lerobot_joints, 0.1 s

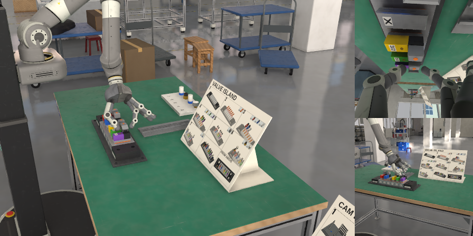R joints -7 51 -46 138 10 -12 -19, 307 -367 103, -7 -59 -80, 99 -12 0, 37, tips 0 -32 176, 30 125 157, 0 29 178, -30 122 159. Torso joints 865. Base. Camera -183 -1741 809, 43 80 -42, 88 -47 0
{"j1.pos": -7.3, "j2.pos": 51.2, "j3.pos": -45.6, "j4.pos": 138.3, "j5.pos": 9.5, "j6.pos": -11.7, "j7.pos": -18.9, "grip.pos": 25, "thumb_x.pos": 0.0, "thumb_y.pos": -31.6, "thumb_z.pos": 175.9, "index_x.pos": 30.3, "index_y.pos": 124.6, "index_z.pos": 156.7, "middle_x.pos": 0.0, "middle_y.pos": 29.0, "middle_z.pos": 178.4, "ring_x.pos": -30.3, "ring_y.pos": 122.2, "ring_z.pos": 159.2, "t1.pos": 864.8, "forward.pos": 0.0, "left.pos": 0.0, "turn_left.pos": 0.0}

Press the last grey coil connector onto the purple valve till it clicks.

{"j1.pos": -12.4, "j2.pos": 56.3, "j3.pos": -47.3, "j4.pos": 138.6, "j5.pos": 14.0, "j6.pos": -13.5, "j7.pos": -16.6, "grip.pos": 25, "thumb_x.pos": 0.0, "thumb_y.pos": -31.8, "thumb_z.pos": 175.9, "index_x.pos": 30.3, "index_y.pos": 124.7, "index_z.pos": 156.6, "middle_x.pos": 0.0, "middle_y.pos": 29.3, "middle_z.pos": 178.5, "ring_x.pos": -30.3, "ring_y.pos": 125.4, "ring_z.pos": 156.1, "t1.pos": 864.9, "forward.pos": 0.2, "left.pos": 0.0, "turn_left.pos": 0.0}
